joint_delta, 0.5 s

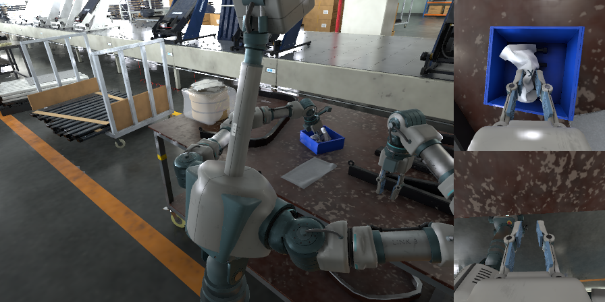R joints 129 61 -81 115 -65 112 -119, 422 -280 974, 0 0 -100, -1 -100 0, 28. L joints 112 20 -95 50 81 -62 10, 822 182 855, 56 -4 -83, -34 -92 -19, 22. Torso joints 161. Base. Camera -382 -488 1522, 58 66 -49, 73 -68 -5

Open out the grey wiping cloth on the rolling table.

R499300449466497399650495 L527489518477512462480526 B500500500
